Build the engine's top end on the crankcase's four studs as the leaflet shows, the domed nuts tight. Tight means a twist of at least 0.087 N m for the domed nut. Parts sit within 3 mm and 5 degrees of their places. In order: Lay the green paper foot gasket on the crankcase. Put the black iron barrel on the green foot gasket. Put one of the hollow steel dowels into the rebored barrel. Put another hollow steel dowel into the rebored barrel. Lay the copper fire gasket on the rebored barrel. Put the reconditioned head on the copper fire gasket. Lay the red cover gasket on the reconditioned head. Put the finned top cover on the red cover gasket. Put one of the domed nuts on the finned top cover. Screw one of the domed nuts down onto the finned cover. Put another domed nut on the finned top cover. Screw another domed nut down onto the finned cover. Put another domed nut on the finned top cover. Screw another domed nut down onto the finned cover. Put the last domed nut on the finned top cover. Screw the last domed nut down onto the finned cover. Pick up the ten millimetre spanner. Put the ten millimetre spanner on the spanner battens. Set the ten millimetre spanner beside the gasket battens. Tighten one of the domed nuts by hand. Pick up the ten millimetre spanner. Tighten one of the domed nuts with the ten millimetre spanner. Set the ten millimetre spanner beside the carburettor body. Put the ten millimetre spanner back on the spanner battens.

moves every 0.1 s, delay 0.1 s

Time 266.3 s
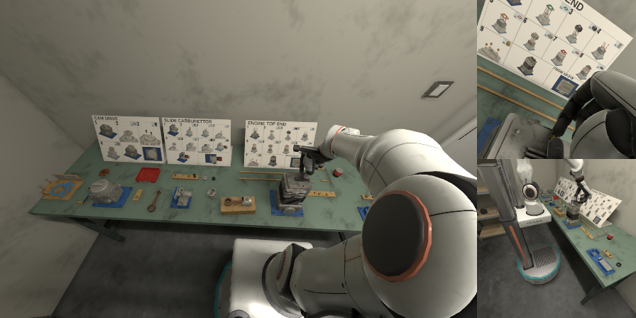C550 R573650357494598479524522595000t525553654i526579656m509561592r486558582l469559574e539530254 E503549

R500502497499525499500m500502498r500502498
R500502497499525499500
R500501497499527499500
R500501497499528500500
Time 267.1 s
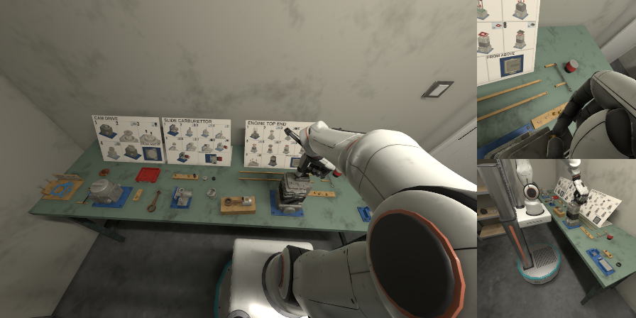C550 R572650356482598492587520545000t525553654i526579656m509563589r486560580l469559573e539531253 E503549

R498502498501530488500
R497502498501529485500
R497502499499531483500
R497503500497534481500
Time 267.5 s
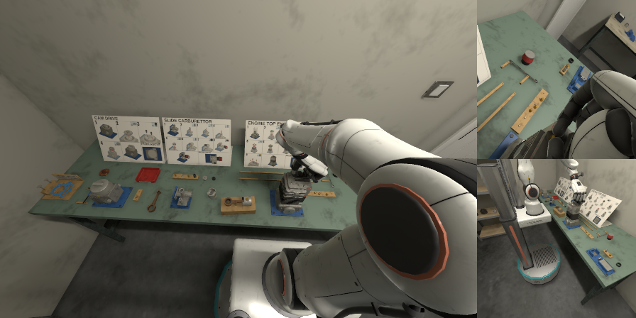C550 R572650355498600500600502502000t525554654i526578656m509563589r486560580l469559573e541530260 E503549

R497503502495536481500
R498502503493537484500
R499502503492537488500
R500502503493542492500
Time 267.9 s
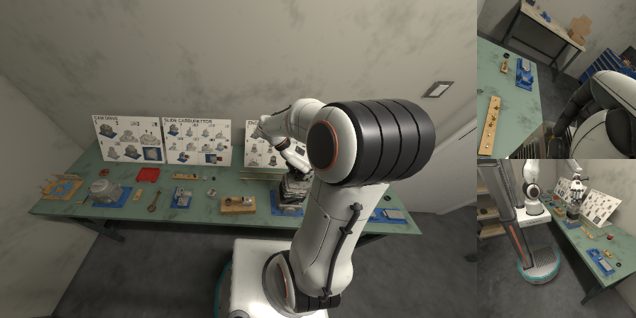C550 R571650355520597488584476451000t524554654i526578656m509563589r486560580l469559573e538535287 E503549

R502502502496548496500
R503502502499553499500
R503502502500554500500
R504502501500555501500
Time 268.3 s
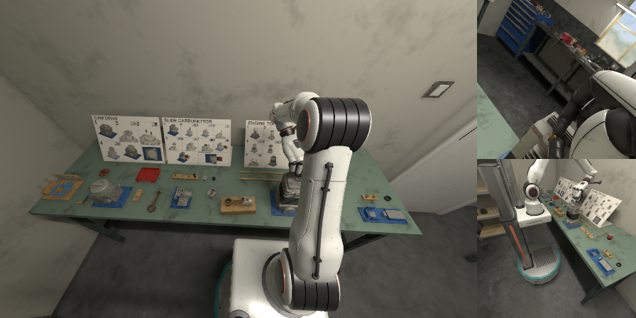C550 R570650355510595472529470409000t524554653i526578656m509563589r486560580l469559573e543547310 E503549

R504502501500554501500t502508497i502490494r499501499
R505502500500553501500
R504502499500551501500
R504502498502547500500
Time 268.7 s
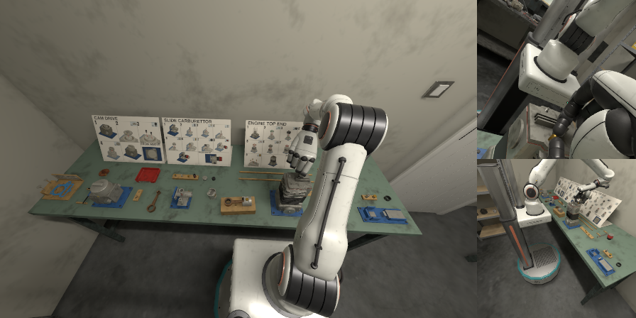C550 R570650357487595473455470416000t524554653i526579656m509563589r485561580l469559573e558554317 E503549

R503501497505543496500
R502501497506537494500
R501501497505522496500
hold
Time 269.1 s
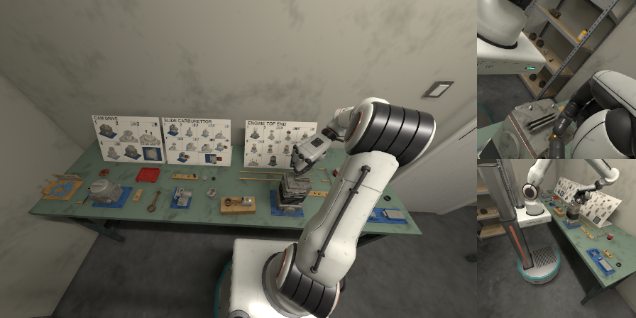C550 R570650358481597488414478453000t523554653i526579656m509563589r485561580l469559573e566548306 E503549

hold
hold
R500499498t502504499i501495497
R501496498t500499500i500499500
R501494498500499500500i500501500
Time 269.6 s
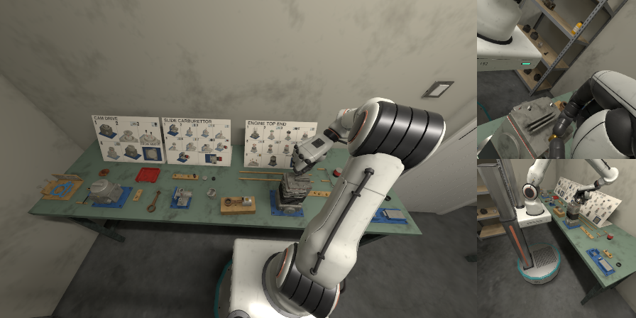C550 R570650358481598490413479455000t523553654i526579656m509563589r485561580l469559573e565546303 E503549

R501493498499496501500t500498499i500502500
R500495499498484503500t500496500i499505500m500500502r500499501l500499501
R499497500496472506500t501495501i499507501m500499508r500500505l501497504
R497499501495464505500t501496501m500497510r500498505l500498504
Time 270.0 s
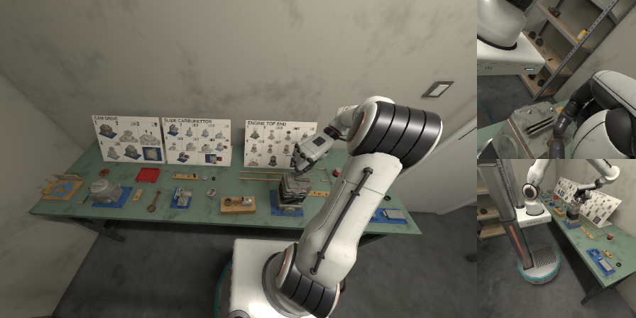C550 R571647357480597487419477446000t523551653i526581656m509564590r485560580l469559573e565547306 E503549

R497500500496458502500m499498511r501496506l501498508
R496500499497454500500m499500507r500498508l501500505
R496500498498449499500m499502505l501500504
R497500497499446499500m500501503r500501505l500500502
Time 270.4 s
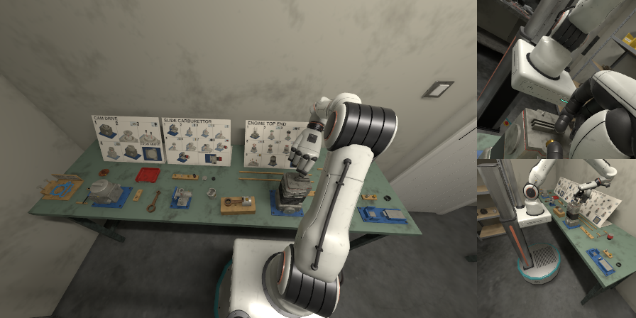C550 R570647356488596473465471411005t524547654i525586657m509561602r486557588l469556580e558552315 E503549

R497499496499444499500r500500503l500500502
R498499496499444499500m500500502l500500502
R499498497499444499500l501499502
R500498497501446500500r500500501
